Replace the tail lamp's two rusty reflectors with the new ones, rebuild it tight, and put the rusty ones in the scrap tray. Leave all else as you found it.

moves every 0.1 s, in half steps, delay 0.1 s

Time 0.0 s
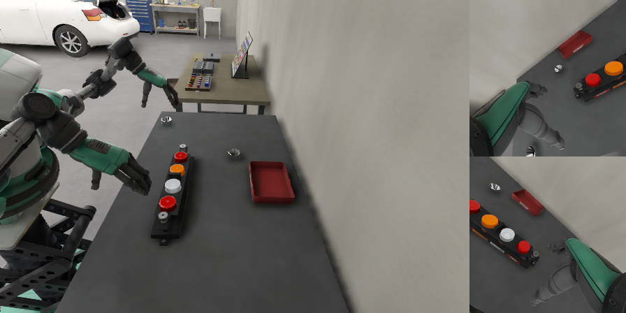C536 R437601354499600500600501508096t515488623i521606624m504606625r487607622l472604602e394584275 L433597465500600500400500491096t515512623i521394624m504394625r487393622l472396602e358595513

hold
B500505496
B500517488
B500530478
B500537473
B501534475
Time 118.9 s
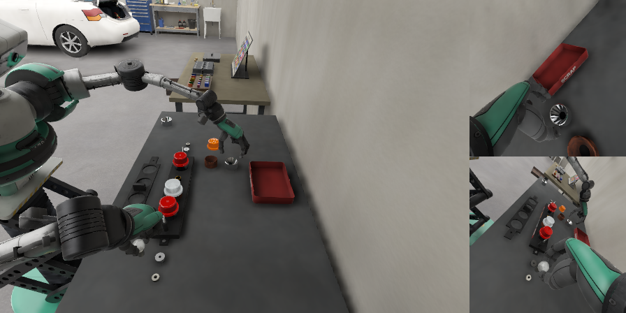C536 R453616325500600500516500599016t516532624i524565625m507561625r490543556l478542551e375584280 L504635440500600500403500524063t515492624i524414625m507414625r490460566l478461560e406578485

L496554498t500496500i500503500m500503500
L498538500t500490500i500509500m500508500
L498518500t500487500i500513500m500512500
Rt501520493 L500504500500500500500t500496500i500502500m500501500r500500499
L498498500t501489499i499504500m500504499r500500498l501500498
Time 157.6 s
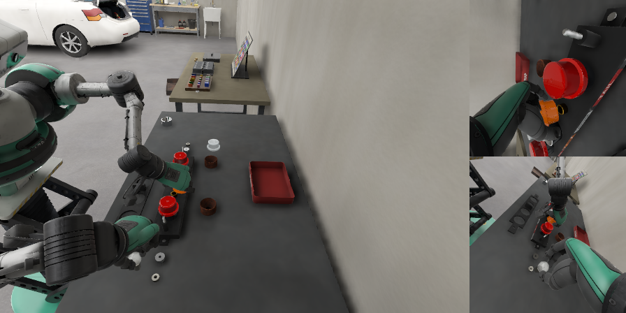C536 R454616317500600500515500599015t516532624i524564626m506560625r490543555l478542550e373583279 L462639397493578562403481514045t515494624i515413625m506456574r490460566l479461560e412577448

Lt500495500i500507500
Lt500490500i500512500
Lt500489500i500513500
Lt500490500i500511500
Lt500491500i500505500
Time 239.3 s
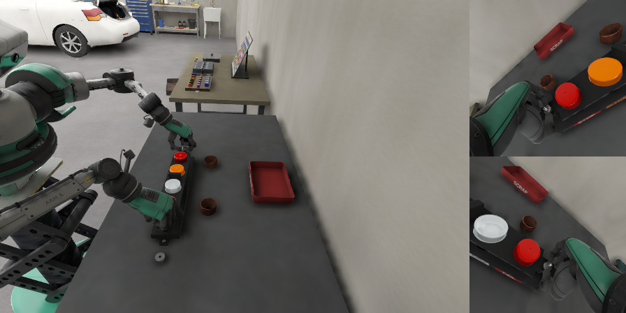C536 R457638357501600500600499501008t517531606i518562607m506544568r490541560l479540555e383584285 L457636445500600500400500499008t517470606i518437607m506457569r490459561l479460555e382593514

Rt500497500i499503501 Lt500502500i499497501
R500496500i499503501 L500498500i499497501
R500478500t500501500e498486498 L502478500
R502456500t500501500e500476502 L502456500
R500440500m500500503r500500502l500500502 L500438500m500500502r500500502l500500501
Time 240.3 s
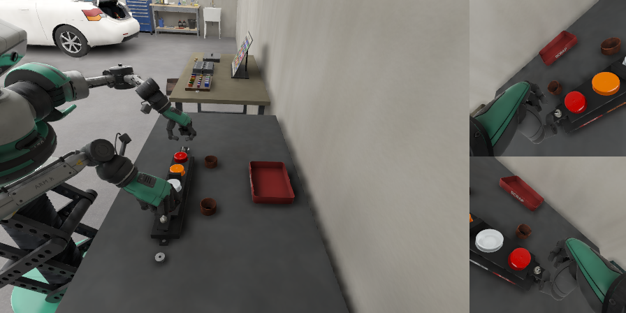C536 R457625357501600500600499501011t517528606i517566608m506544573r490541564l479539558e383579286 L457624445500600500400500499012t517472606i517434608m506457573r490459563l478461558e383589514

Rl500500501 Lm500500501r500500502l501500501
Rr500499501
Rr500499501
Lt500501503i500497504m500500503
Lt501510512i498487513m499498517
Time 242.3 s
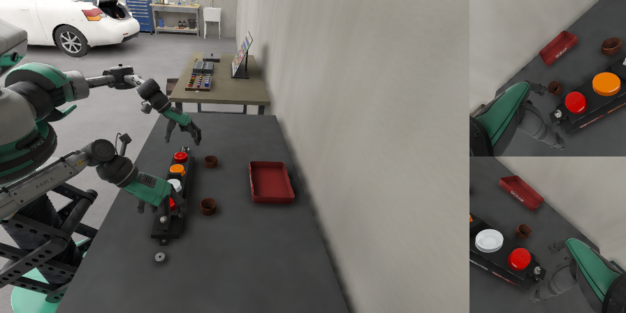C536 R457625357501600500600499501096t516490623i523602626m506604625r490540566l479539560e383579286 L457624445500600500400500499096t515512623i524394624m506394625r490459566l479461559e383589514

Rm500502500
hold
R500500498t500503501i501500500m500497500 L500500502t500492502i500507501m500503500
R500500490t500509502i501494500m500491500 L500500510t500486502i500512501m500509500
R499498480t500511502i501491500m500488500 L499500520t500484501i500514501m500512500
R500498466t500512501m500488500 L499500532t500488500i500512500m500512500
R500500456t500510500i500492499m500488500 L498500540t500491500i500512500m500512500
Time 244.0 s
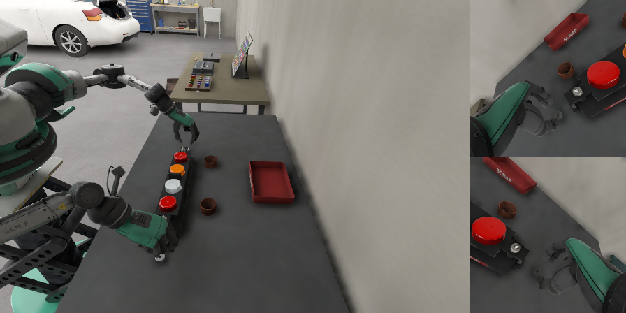C536 R457637337500600500600500501034t515520624i524569625m506569625r490540565l478539559e370584278 L456635463500600500400500499029t515476624i524432625m506430625r490459565l479461559e370591522

Rt500504500r500500501l500500501 L500500500i500499500r500500501l500500501
Ri500498500m500498500l500500499 Le500492502
Rt500503499m500498499r500501498l500500498e498494498
Rt500500501i500499500m500499500r500501500l501500500
R500498500t500500501i500501500m500501500r500500501l500500501
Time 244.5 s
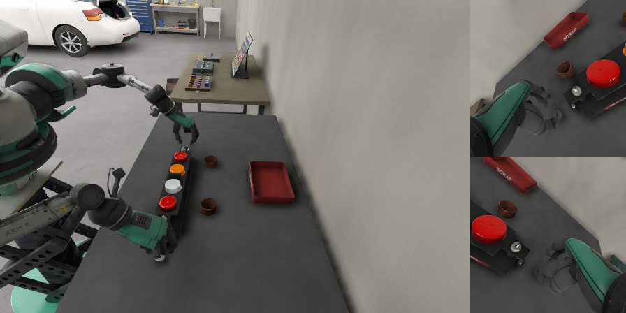C536 R457637337501600500600499501027t515525624i524567625m506567625r490540565l479539558e370584278 L457635463500600500400500499029t515476625i524432625m506431625r490460566l478461560e370590522

L498500500
hold
hold
Li500499500m500499500
R498508500i500501500m500501500 L498508500
R496518498 L496518502
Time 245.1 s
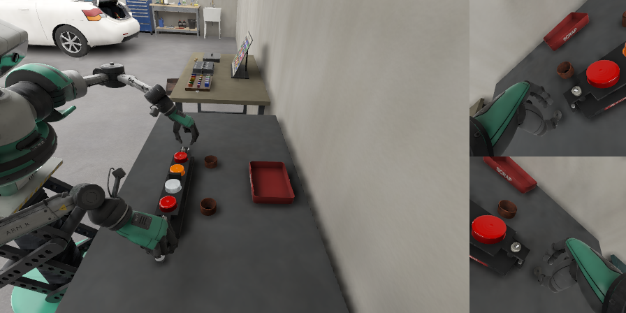C536 R457637337501600500600499501029t515525625i524569625m506569625r490540566l478539560e370584278 L456636463500600500400500499030t515476625i524431625m506431625r490460566l478461560e370590522

R496530498 L496530502
R498536498 L496536502
R500534500 L496534500
R500526500t500504500i500497500m500497500 L498526502t500497500i500502500m500503500
R500518500t500507500i500495500m500495500 L500518500t500494500i500504500m500505500
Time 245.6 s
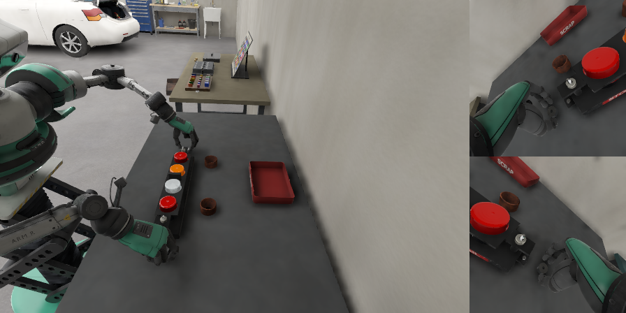C536 R457645337500600500600500501029t515525625i524569625m506569625r490540566l478539560e370586278 L456644463500600500400500499029t515475625i524431625m506431625r490460566l478461560e369592522

R500512500i500495500m500495500 L500512500m500505500
Rt500505500i500495500m500495500 L500506500t500495500i500504500m500505500
R498500500t500506498i499498499m500498499 L500498500t500496500i500504500m500505500
R498490500t501516495i499493498m500494497r500500497l501500498 L500482500t500501500i500504500m499500500
R498478500500498500500t503526490i498488496m499489495 L500462500t500494498i499501500m500503499l501500499
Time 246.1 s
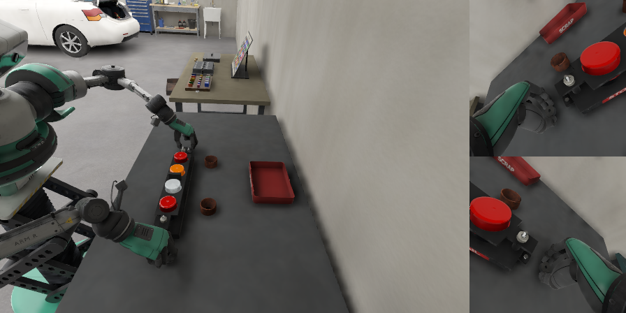C536 R457646337500600500600500501019t515531624i524565625m506565625r490540566l478539559e370586278 L456644464500600500400500499020t515471625i524436625m506436626r490460566l478461560e369592522

R500458500500484500500t503528488i498486495m499487494r500500497l501501497 L500432500t501482494i499505498m500507496r500500497l501500497
R500444500500470500500t503527489i498486495m499486494r500500497l501500497 L500414498t503473490i498509496m500511495
R500432498500462500500r500500497 L501408480t502480493i499509497m499509496r500500497
R498430502500460500500t503525490r500500497l500500498 L502420458m499510496r500500497l501500497
R499430516500460500500r500500497l500500498 L503448430i498510497m499511496e553488472
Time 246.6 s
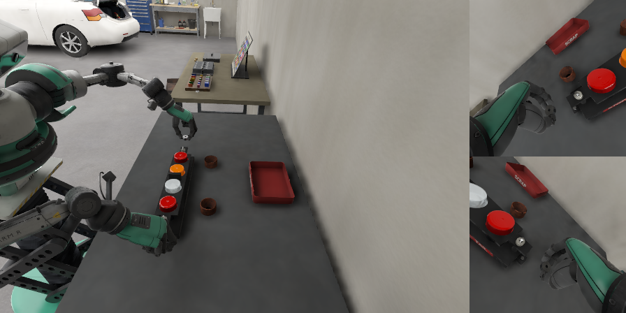C536 R457633337500600500597500525016t515533624i525564625m505564625r490540561l479539555e367584277 L456625460500600500400500499016t516467624i524436625m506437625r490460563l479461557e372588521

R499440532500460500500 L504476416i498510497r500500497e562492465
R500460550500460500500r500501497l500501498 L504498424r500500497l500500498
R499480564500460500500e537490518 L503508446t501479493i499511497l500500498
R499492570500460500500e539490520 L501508472
R499498566500462500500r500501499l500501498 Lr500499498l500499498
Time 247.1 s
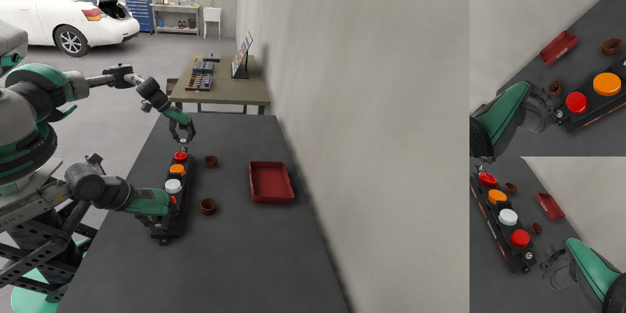C536 R457624349500600500582500557016t515533624i525564625m505564625r490541557l479540552e374581280 L457623444500600500400500499016t515468624i524436625m505437625r490460559l479461553e384588514

R498504550500470500500
R499508532500482500500
R499508514500492500500i497486495r499501499l500501500 Lr500499499l500499499
hold
hold
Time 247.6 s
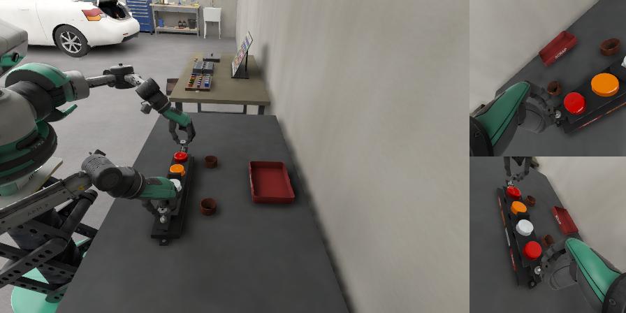C536 R457625357500600500573500569016t515533624i524564625m505564625r490542556l478542551e379581282 L457624444500600500400500499016t515468624i524436625m505437625r490459557l478459551e384588514

Lr499499499l500499499
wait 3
R498500500 L498500500
R496504498 L496502500
R496510498 L496510500
R498516500 L496516500
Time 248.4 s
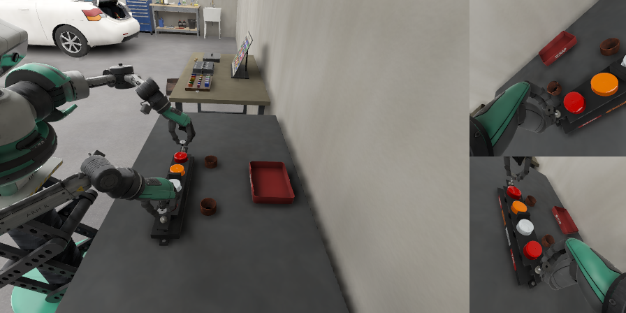C536 R456626357500600500573500568016t515533624i524564625m505564625r490542556l478542551e378582282 L456624444500600500400500499016t515468624i524436625m505437625r490458556l478458551e383588514

R500518500 L498518500
R500518500 L500516500
R500512500 L500512500
hold
Lt502478492i498511496m500511495r500499500
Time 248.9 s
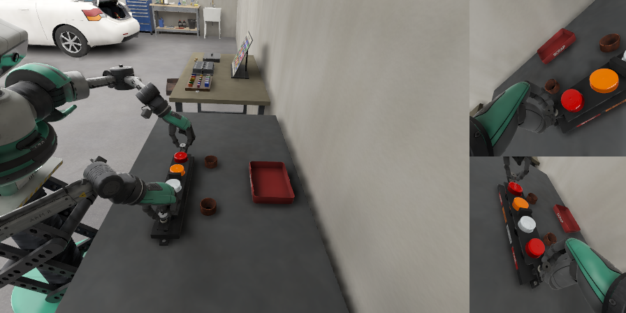C536 R456629357500600500573500568016t515533624i524563625m505564625r490542556l478542551e378583282 L456628444500600500400500499016t515468624i524437625m505437625r490458556l478458551e383589514

hold
hold
R500500500500516500500 L498500500500516500500
R500500500500536500500 L498500500500536500500t503476491m500512495
R498500502500562500500 L498500502500558500500t503474490i498513496m500513495
R500502504500580500500e514486509 L498500502500572500500
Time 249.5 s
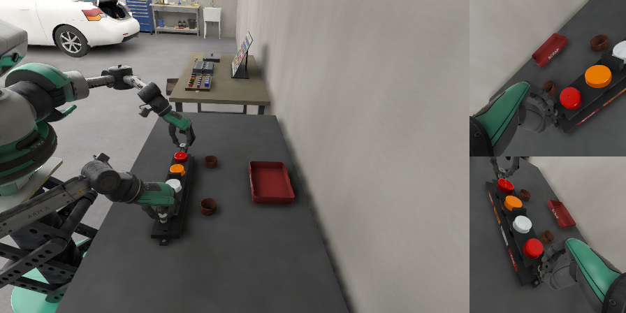C536 R456629357500600500587500550016t514533624i524563625m505564625r490542556l478542551e378582282 L456628444500600500402500520016t515468624i524437625m505437625r490457556l478458550e380590516

R500502504500590500500 L498500502498580500500
R502500504500592500500 L500502502498582500500i497514495
R502500504500592500500 L500502502500582502500
R502500504500592500500e560488549 L500500502500580500500
R504500502500594500500 L502502502500580500500
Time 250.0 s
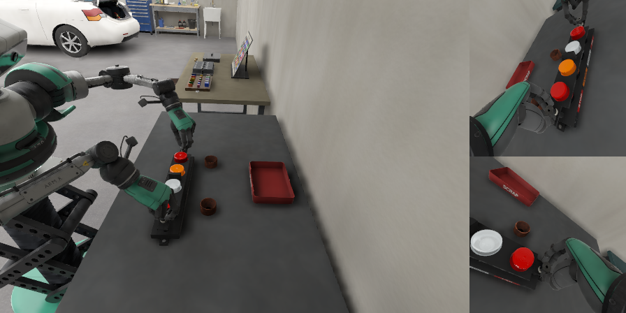C536 R456629358500600501597500474016t513533624i524563625m505564624r490542556l478542551e388579290 L456628445500600501438500579015t515467624i524437625m505437625r490457556l478458550e379591517

R504500502500594500500 L502502504498582500500e535508476
R506500502500592500500t506526490r500501499 L502500504500582502500
R506500502500592502500e555486575 L502500502500582502500
R504502502500592502500e547464576 L502502502500582500500
R504500502500586502500t505521492i498491497m500490496e535448572 L502502502500582500500
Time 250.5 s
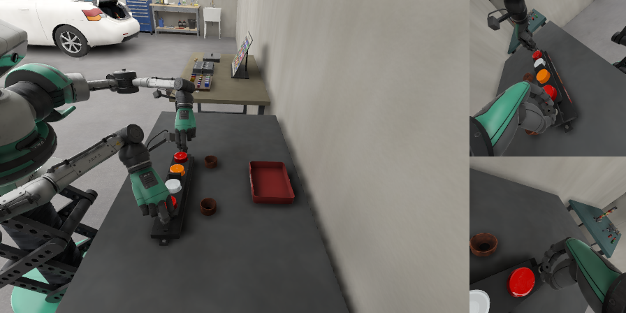C536 R457630358500600501548500412016t513532624i524562624m505564624r490543556l478542551e402576307 L456628445500600499505501600015t515467624i524436625m505437625r490457556l478458550e389593508

R502500498498550500500t502507498i499497499m500496499e516456543 L502502502502582500500t501476490i498514495m501513494
R500500494500504500500t500499500i500501500m500501500e496466506 L502500502502574500500t501481494i498510497m500510496
R500500494500448500500t500499500i500502500e472462467 L502500500502542500500t500494498i499504499m500504499
R500500496500408502500t500499500i500503500m500502500 L500500498502500500500t500501500i500499500m499500500
R498500498498386502500t500500499i500503500m500503500 L498502498502448500500t500501500i500499500m500499500
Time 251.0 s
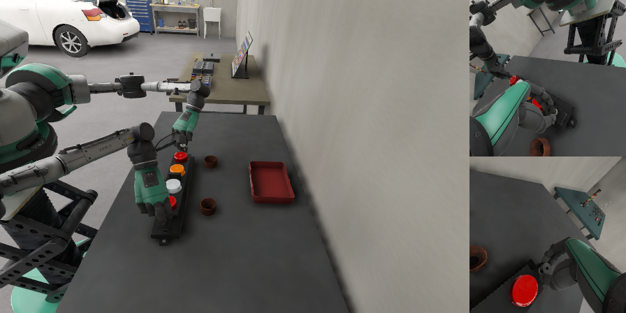C536 R458629357501600501557500418022t513527625i524564624m505565625r490543556l478542551e400566306 L457628445500600500548500588018t515469624i523435625m505436626r490457556l478458550e398592498

R496500498498380500500t500496499i500506500m500506500r500499501l500499501 L500502498502406500500t500501500i500498500m500498500
R498498498498378500500t501495500i500504501m500504501r500497503l500500503 L500500500500384500500t501501500i500498500m500498500e422498580
R498498500500378500500t502496500i500503501m501502501r500498506l500499504 L500498500498380498500t501506500i500495500m500495500r500501501l500501501
R498498500500382500500t502499500r500499504l501498506e433522437 L498496500498384498500t500507500i500494500m501496500r500501502l501503503
R498498498500390498500i500501500m501500500r500500503 L498496498498390498500i500496500r500502506l500501504
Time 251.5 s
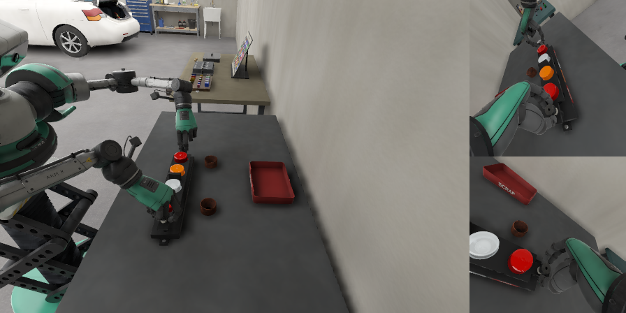C536 R457630357499600500600501506032t515523624i524569625m506570625r490541561l478541555e383572287 L457628445499600501459499591029t516474624i524430625m505431626r490458557l478459552e382592514

R500498498500396498500r500500502l500499502 L498496498498398498500t500502500i500499500r500501504l501502504
R502498500502402498500r500500502l500500502 L500498498500406498500i500502500r500503504l501501505e483482511
R502498500502404500500r500500502 L500498498500408500500r500502503
R502496500502406500500r500500502 L500498498500406500500r500501503l500499503
R502498500500404500500r500500502e533538518 L500500498500404500500l500500502
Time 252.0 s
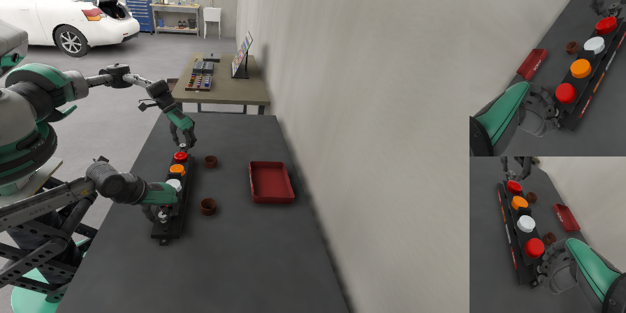C536 R457630357500600499561501579032t515523624i524570625m507570625r490540564l478540559e380576284 L456628445500600500405500530031t515476624i524430625m506430626r490461563l479461558e379589517

R502498500500398500500r500500502l501499501 L502500498500398500500r500499502
R500502500500388500500m500499500 L502500500500388500500
R502500500502382500500t500505500i500495500m500495500e571512563 L500500500502382500500e577498430
R500500500500380500500t500510500 L500500500502380500500t500499500i500501500m500501500
R500498502500412500500m500495500 L500500498502380502500t500495500i500505500m500506500r500500501e574474413
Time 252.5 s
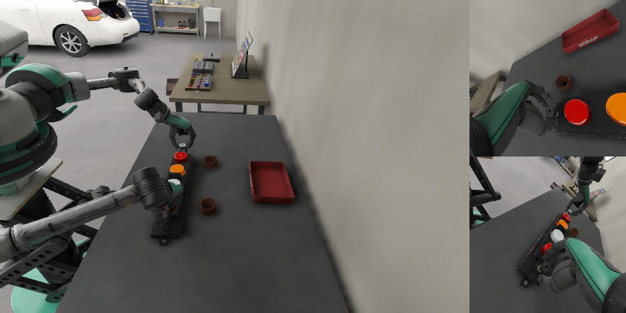C536 R457630357500600500470500595024t515527624i524566625m507566625r490540566l479539560e395582296 L457628444501600499421500439031t515476624i524430625m506431626r490460565l479461559e394589504

R500498502500464500500t500503500i500495500m500495500 L498502498502380502500e562436415
R500498500500498500500t500499500i499500500m500499500 L498496500504412502500t500495500i500505500m500506500e539422436
R498500498498506500500t501511497i499495499m500496498r500500499l500500498 L498494502504462500500t500495500i500505500m500504500e513444471
Rt502522493i498490497m499491496r500500497l501500497 L498498504500498502500t500493498i500503499m500503498r500499499
Rt502523492i499488496m499489495 Lt501484495i499506498m500508496r500500497l501499498
